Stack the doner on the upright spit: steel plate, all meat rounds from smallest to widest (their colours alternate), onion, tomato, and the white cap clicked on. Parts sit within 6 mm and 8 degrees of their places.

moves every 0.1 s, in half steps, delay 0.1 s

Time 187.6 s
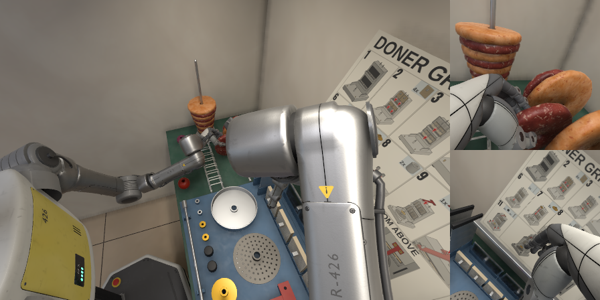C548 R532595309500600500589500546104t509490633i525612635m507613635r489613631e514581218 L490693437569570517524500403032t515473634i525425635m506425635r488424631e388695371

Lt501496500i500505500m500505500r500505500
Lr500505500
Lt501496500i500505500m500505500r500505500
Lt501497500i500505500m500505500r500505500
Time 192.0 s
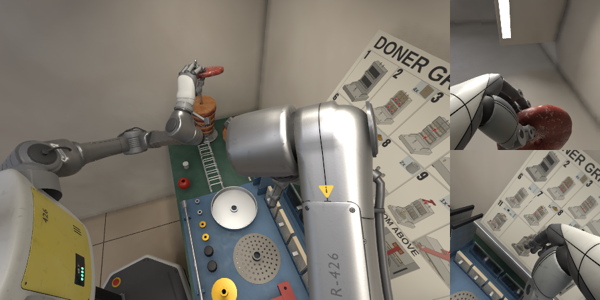C548 R532595309500600500589500546104t509490633i525612635m507613635r489613631e514581218 L476599435530514594507598483013t516465633i527436635m506436635r489437631e395663411

L477470570534496512500t501463483i495521491e425454550
L467482585528496511500t501463483e417456543
L460496590520498509500t500463483i496522490e418462532
L464506578511498504500t500464483i498524489e433472522
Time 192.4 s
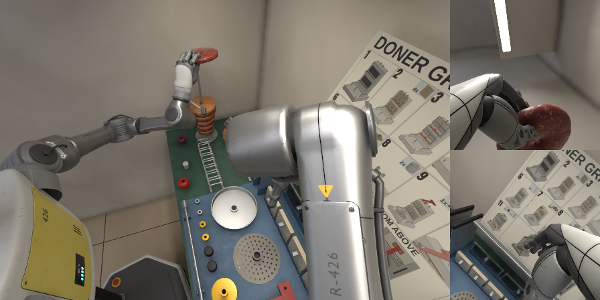C548 R532595309500600500589500546104t509490633i525612635m507613635r489613631e514581218 L471594451527496596499600505013t516465633i523435636m505437635r489438631e379653421

L470508559t500464483e457480513
L484504530503500499500t500464483i497523490
Lt500462483i493517493
Lt501462483i492515494
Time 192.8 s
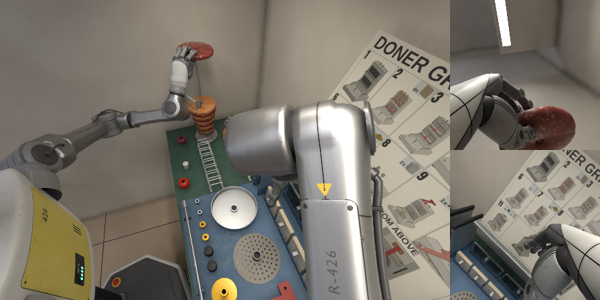C548 R532594309500600500589500546104t509490633i525612635m507613635r489613631e514581218 L466596462527493596498600508012t516466633i530439635m506437635r489436632e368649425

Lt501462482i493516493r500507497
Lt501463483i495520491
Lt500463483i496522490
L498494495t500463483r500505498
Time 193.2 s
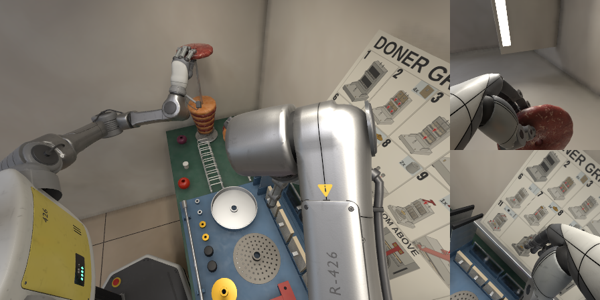C548 R532595309500600500589500546104t509490633i525612635m507613635r489613631e514581218 L466595462527493596498600508013t516465633i525436636m506437635r489437631e368649425

Lt500463483
Lt500463483
L498496495t500463483
Lt500463483
